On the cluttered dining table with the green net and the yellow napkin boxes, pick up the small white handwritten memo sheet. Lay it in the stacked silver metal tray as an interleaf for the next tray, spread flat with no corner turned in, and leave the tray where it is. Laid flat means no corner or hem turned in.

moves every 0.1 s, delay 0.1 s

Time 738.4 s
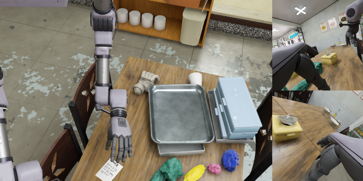C550 R433753316500600500500500400096t515488623i526605624m505606625r484606622l460602603e394660399 L483754386477571434470560575096t515511623i526396625m505396625r484396622l461399604e475675487

L493513496499515488500
L494513496501515488500
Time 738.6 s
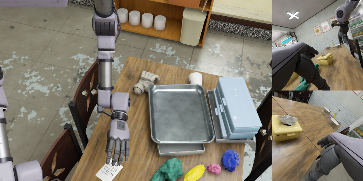C550 R433753316500600500500500400096t515488623i526605624m505606625r484606622l460602603e394660399 L481757385475572435484563576096t515511623i526396625m505396625r484396622l461399604e477677483

L494513496502515488500
L495512497504515488500
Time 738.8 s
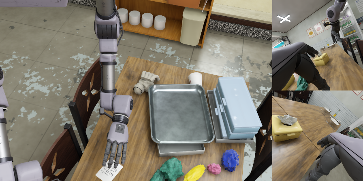C550 R433753316500600500500500400096t515488623i526605624m505606625r484606622l460602603e394660399 L480759385475574438495563577096t515511623i526396625m505396625r484396622l461399604e479678480

L495511497505514488500
L496511497506513488500
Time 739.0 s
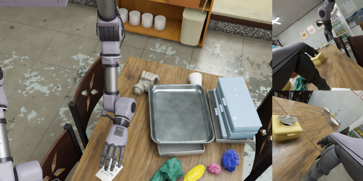C550 R433753316500600500500500400096t515488623i526605624m505606625r484606622l460602603e394660399 L479763384476579444513560579096t515511623i526396625m505396625r484396622l461399604e482679478

L496511496507513488500
L495512496508514489500
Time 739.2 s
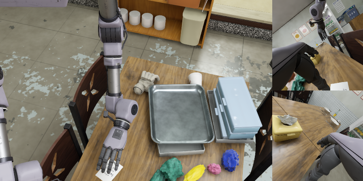C550 R433753316500600500500500400096t515488623i526605624m505606625r484606622l460602603e394660399 L478766384478584450526554580096t515511623i526396625m505396625r484396622l461399604e483679476

L495513497509514489500
L495513496510513490500
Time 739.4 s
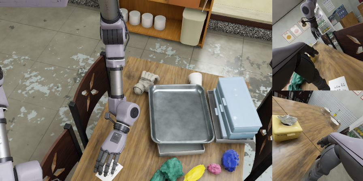C550 R433753316500600500500500400096t515488623i526605624m505606625r484606622l460602603e394660399 L477768383480587456536549580096t515511623i526396625m505396625r484396622l461399604e485680474

L495515496512512491500
L496516496513510491500
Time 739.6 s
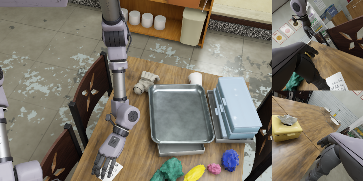C550 R433753316500600500500500400096t515488623i526605624m505606625r484606622l460602603e394660399 L476772383484593466550537579096t515511623i526396625m505396625r484396622l461399604e487680472

L497510498508505494500
L499503499503502498500
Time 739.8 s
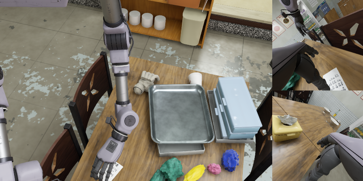C550 R433753316500600500500500400096t515488623i526605624m505606625r484606622l460602603e394660399 L475775382489596476556526578096t515511623i526396625m505396625r484396622l461399604e489681468

hold
hold
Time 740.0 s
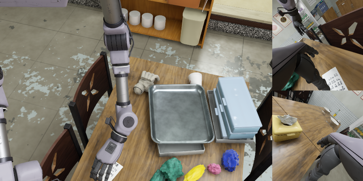C550 R433753316500600500500500400096t515488623i526605624m505606625r484606622l460602603e394660399 L475775382489597477557525578096t515511623i526396625m505396625r484396622l461399604e489681467

L504508504506501497500
L509516508513501494500
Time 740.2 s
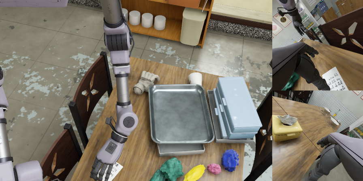C550 R433753316500600500500500400096t515488623i526605624m505606625r484606622l460602603e394660399 L475776382489597478557524578096t515511623i526396625m505396625r484396622l461399604e490681467

L512521508514501493500
L510523507512501494500
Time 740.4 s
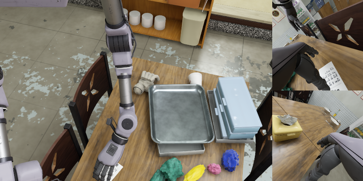C550 R433753316500600500500500400096t515488623i526605624m505606625r484606622l460602603e394660399 L478780385494599489559512580096t515511623i526396625m505396625r484396622l461399604e492681465

L505522506508501496500
L502519503504500498500
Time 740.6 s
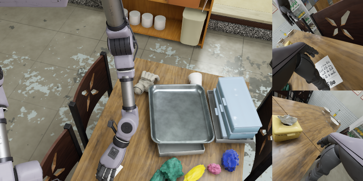C550 R433753316500600500500500400096t515488623i526605624m505606625r484606622l460602603e394660399 L480785387498600497560504580096t515511623i526396625m505396625r484396622l461399604e493681461

L500515501
L500511499
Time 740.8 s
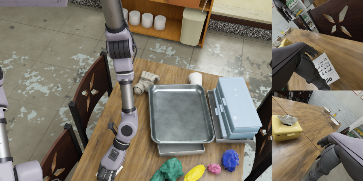C550 R433753316500600500500500400096t515488623i526605624m505606625r484606622l460602603e394660399 L480789387499600499560501580096t515511623i526396625m505396625r484396622l461399604e492682457

L500506500
hold
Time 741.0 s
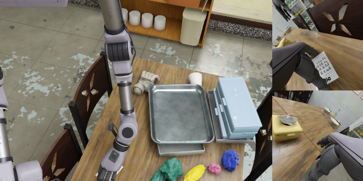C550 R433753316500600500500500400096t515488623i526605624m505606625r484606622l460602603e394660399 L480791387499600499560501580096t515511623i526396625m505396625r484396622l461399604e491682454

Lm500499500
hold
Lt500496501i500502500m500502500r500502500
Lt500493501i500505501m500506501r500505500l501502501
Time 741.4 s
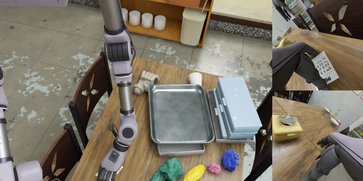C550 R433753316500600500500500400096t515488623i526605624m505606625r484606622l460602603e394660399 L480791387499600498560502580096t515511623i526396625m505396625r484396622l461399604e491682454

Lt500490501i499508501m500510501r501508500l501505503
Lt500487501i499509500m500513501r501510500l502507503
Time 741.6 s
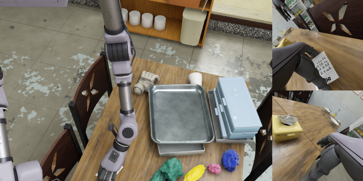C550 R433753316500600500500500400096t515488623i526605624m505606625r484606622l460602603e394660399 L480791387499600498560502580096t515509624i526399625m505396625r484398622l461400604e491682454

Li499511500m500513501r501511500l501506503
L500502502i499509499m500512500r501511500l501506503
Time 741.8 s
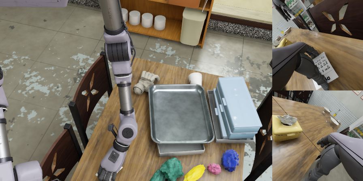C550 R433753316500600500500500400096t515488623i526605624m505606625r484606622l460602603e394660399 L480791387499600498560502580086t515503624i525404626m505401625r485404622l462404606e491682454

Li499509500m500512500r501511500l501506502
Lt500494499i499510500m500511500r501511500l502508501
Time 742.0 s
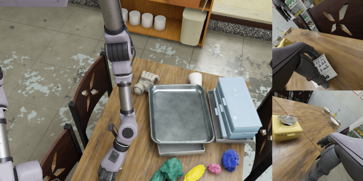C550 R433753316500600500500500400096t515488623i526605624m505606625r484606622l460602603e394660399 L480791387499600499560502580077t515501626i524411626m505408626r485411622l463408608e491682454

Lt500491500i499511500m500512500r501510500l502510501
Lt500488500i499506500m500512500r500505500l502510500
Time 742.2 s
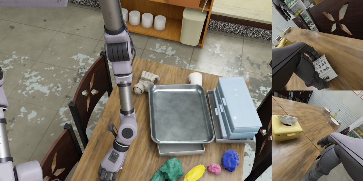C550 R433753316500600500500500400096t515488623i526605624m505606625r484606622l460602603e394660399 L480791387500600499560501580074t515501624i524414625m505411625r486416622l463411609e491682454

Lt500488500i500505500m500505500r500503500l501504500
Lt500487500i500505500m500504500l501504500
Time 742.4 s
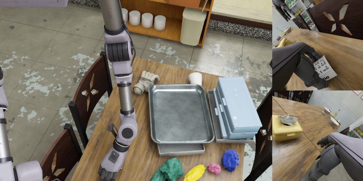C550 R433753316500600500500500400096t515488623i526605624m505606625r484606622l460602603e394660399 L480791387499600499560501580066t515500624i524420626m505418625r486422622l465418610e491682454

Lt501487500m500502500
Lt501486500r500501500
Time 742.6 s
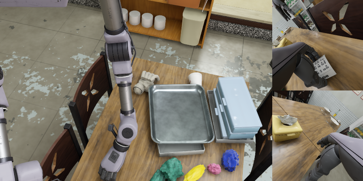C550 R433753316500600500500500400096t515488623i526605624m505606625r484606622l460602603e394660399 L480791387499600499560501580060t514495624i524420626m505422625r487423622l465422610e491682454

Lt501494501i500503500r500504500l501504500
Lt501492500i500505499m500502500r500505500l501505500
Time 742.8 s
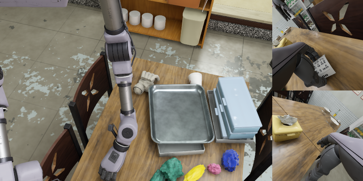C550 R433753316500600500500500400096t515488623i526605624m505606625r484606622l460602603e394660399 L480791387499600499560501580056t514493624i523421626m505424625r487424622l466423610e491682454

hold
Lm500502500
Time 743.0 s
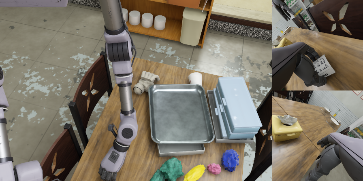C550 R433753316500600500500500400096t515488623i526605624m505606625r484606622l460602603e394660399 L480791387500600499560501580054t515492624i523421626m505424625r487426622l466425610e491682454

Lt501492500i500503500m500502500r500502500l500502500
hold
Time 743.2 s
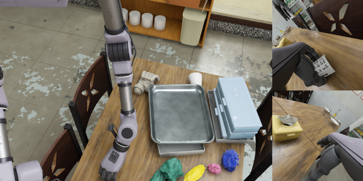C550 R433753316500600500500500400096t515488623i526605624m505606625r484606622l460602603e394660399 L480791387500600500560500580051t515491624i523426625m505425625r487429622l467429610e491682454

hold
L499501502
L499500502t500491500i500502500m500502500r500501500l500501500
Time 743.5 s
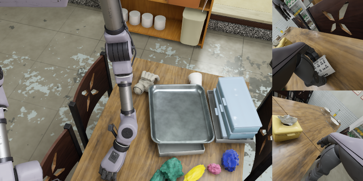C550 R433753316500600500500500400096t515488623i526605624m505606625r484606622l460602603e394660399 L480791387500600500560500580050t515491624i523426625m505426625r487430622l467429610e491682454

L498500501m500502500r500502500l500502500
Lt501492500i500502500m500503500
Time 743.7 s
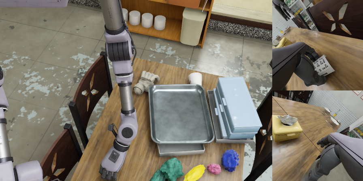C550 R433753316500600500500500400096t515488623i526605624m505606625r484606622l460602603e394660399 L481791387500600500560500580047t514489624i523427625m505427625r487430622l467430610e491682455

Li500502500r500502500l501502500
Lt501492500i500502500m500502500r500502500l500502500
Lt501493500i500502500m500502500r500503500l501503500
Lt501495500
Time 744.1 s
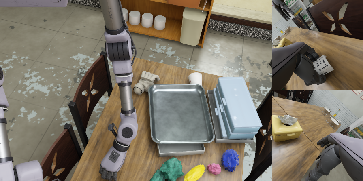C550 R433753316500600500500500400096t515488623i526605624m505606625r484606622l460602603e394660399 L480791387500600500560500580042t514486625i523429625m505430625r487433622l468432610e491682455

Lm500502500r500502500l500502500
Lm500501500
Li500499500m500498500r500497500l499497500
L499497500t501495499i500497500m500495500r499493500l498493500
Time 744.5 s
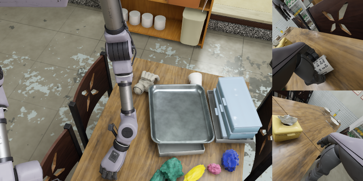C550 R433753316500600500500500400096t515488623i526605624m505606625r484606622l460602603e394660399 L480791387500600500560500580040t515486625i523430625m505432625r488435622l468434610e491682455

L499490501i500496500m500495500r499493500l498493500
L502479503499500501500t500497500m500496500r499494500l499494500
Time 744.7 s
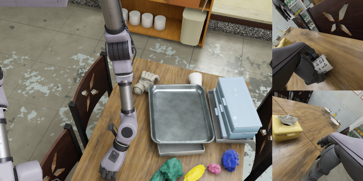C550 R432753316500600500500500400096t515488623i526605624m505606625r484606622l460602603e394660399 L480790387500600499560501580039t515482624i523429625m505429625r487431622l467430610e491682455

L506469505497500502500
L509465507494499505500r500498500
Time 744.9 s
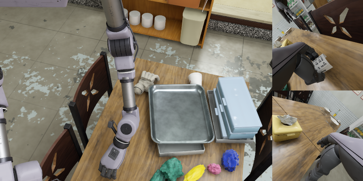C550 R432753316500600500500500400096t515488623i526605624m505606625r484606622l460602603e394660399 L481784388499600498560502580039t515481624i523427625m505427625r487427622l466427610e493681460

L509468510490497508500
L508477508489496508500
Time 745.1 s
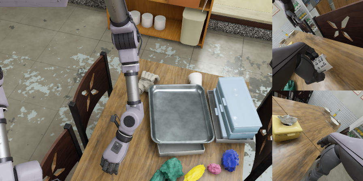C550 R433753316500600500500500400096t515488623i526605624m505606625r484606622l460602603e394660399 L483777389495600493559509580039t515480624i523426625m505426625r487426622l466426610e497680468

L505489505493497505500
hold
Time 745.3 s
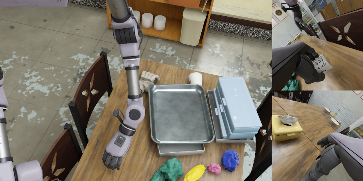C550 R433753316500600500500500400096t515488623i526605624m505606625r484606622l460602603e394660399 L484772391490598485556518581039t515480624i523426625m505426625r487426622l466426610e498678474

hold
hold
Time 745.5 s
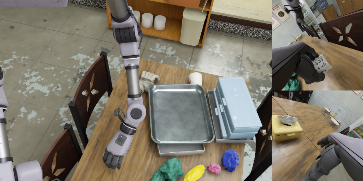C550 R433753316500600500500500400096t515488623i526605624m505606625r484606622l460602603e394660399 L484772391489598484555519581039t515480624i523426625m505426625r487426622l466426610e498678475

L504492504494498504500
L508485508488494508500
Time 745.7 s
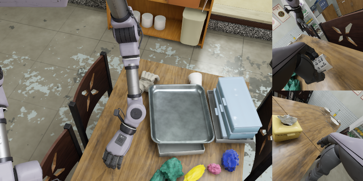C550 R433753316500600500500500400096t515488623i526605624m505606625r484606622l460602603e394660399 L484772391489598484555519581039t515480624i523426625m505426625r487426622l466426610e498678475

L511483513486492509500
L512484512485492508500
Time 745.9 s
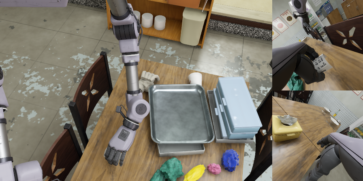C550 R433753316500600500500500400096t515488623i526605624m505606625r484606622l460602603e394660399 L486768393483595473549532581039t515480624i523426625m505426625r487426622l466426610e497677478

L512485511485492508500
L513486512485491508500
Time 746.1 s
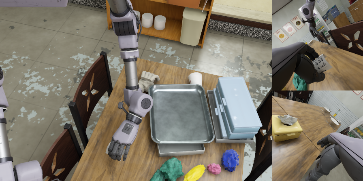C550 R433753316500600500500500400096t515488623i526605624m505606625r484606622l460602603e394660399 L488764394480590462542543580039t515480624i523426625m505426625r487426622l466426610e497675483

L513487514484491507500
L514487514485491506500
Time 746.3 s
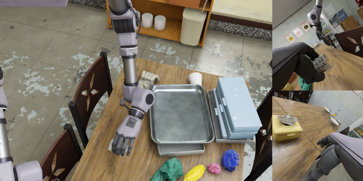C550 R433753316500600500500500400096t515488623i526605624m505606625r484606622l460602603e394660399 L491761397477584451534554577039t515480624i523426625m505426625r487426622l466426610e496674485

L518485517486489505500
L523484520488487503500
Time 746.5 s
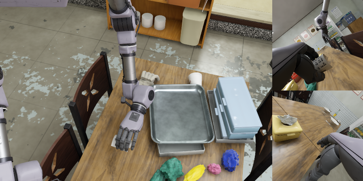C550 R433753316500600500500500400096t515488623i526605624m505606625r484606622l460602603e394660399 L494758400477577440526564572039t515480624i523426625m505426625r487426622l466426610e495674487

L527483525493484502500
L532483529497482501500
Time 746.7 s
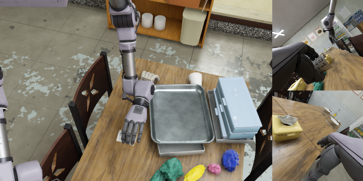C550 R433753316500600500500500400096t515488623i526605624m505606625r484606622l460602603e394660399 L500754404482571432518570569039t515480624i523426625m505426625r487426622l466426610e495672490

L535485532499482500500
L536489532500484499500
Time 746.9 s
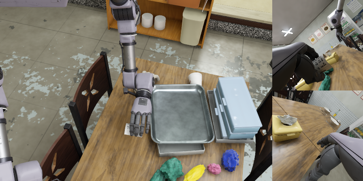C550 R433753316500600500500500400096t515488623i526605624m505606625r484606622l460602603e394660399 L507750411491570429508571570039t515480624i523426625m505426625r487426622l466426610e496668497

L539492533500488500500
L541496534500493500500
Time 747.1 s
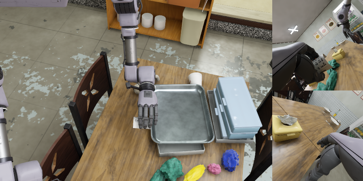C550 R433753316500600500500500400096t515488623i526605624m505606625r484606622l460602603e394660399 L513748416498570429502571570039t515480624i523426625m505426625r487426622l466426610e497664502

L541501533
L541506533501499500500
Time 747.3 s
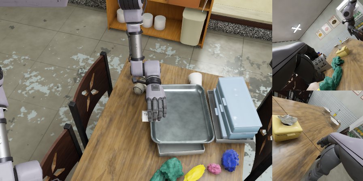C550 R433753316500600500500500400096t515488623i526605624m505606625r484606622l460602603e394660399 L525747425502570429497571570039t515480624i523426625m505426625r487426622l466426610e501661505

L539509531505500500500
L535511527510500500500
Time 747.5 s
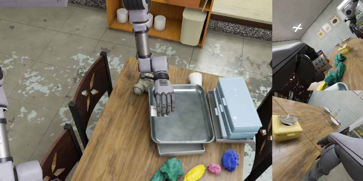C550 R433753316500600500500500400096t515488623i526605624m505606625r484606622l460602603e394660399 L533749433502571430497570571039t515480624i523426625m505426625r487426622l466426610e506661503

L529511522515500500500
L522510516518500500500
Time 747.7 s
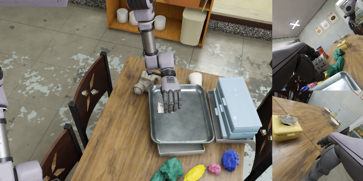C550 R433753316500600500500500400096t515488623i526605624m505606625r484606622l460602603e394660399 L539751437502575434497566575039t515480624i523426625m505426625r487426622l466426610e510660502

L517510512518500500500
L516511511519500500500
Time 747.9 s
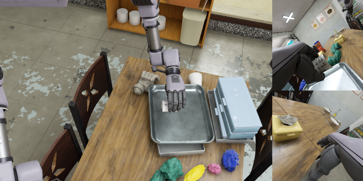C550 R433753316500600500500500400096t515488623i526605624m505606625r484606622l460602603e394660399 L545754442501585448497552585039t515480624i523426625m505426625r487426622l466426610e514656504

L515512510519500500500
L515514509519500500500
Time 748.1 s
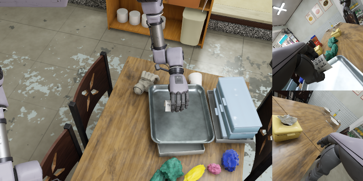C550 R433753316500600500500500400096t515488623i526605624m505606625r484606622l460602603e394660399 L548757445501592460497540592039t515480624i523426625m505426625r487426622l466426610e517653505

L514516508518500501500
L513518508518500501500
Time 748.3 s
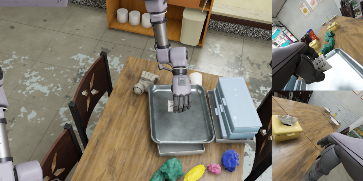C550 R433753316500600500500500400096t515488623i526605624m505606625r484606622l460602603e394660399 L552760447500596473497527596039t515480624i523426625m505426625r487426622l466426610e520651505

L514522509518500500500
L514528509516500500500
